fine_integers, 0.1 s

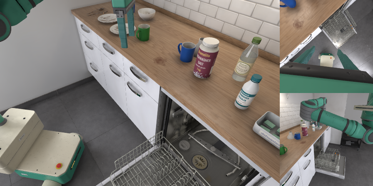R 589 93 1171, 5 -3 -100, -6 -100 2, 100. Camera 749 -573 1511, -12 71 -69, 99 16 -1
58930,9331,117070,31149,-967,798,10002

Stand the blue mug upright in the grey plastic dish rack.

62538,13501,115952,30995,-1783,1637,9003
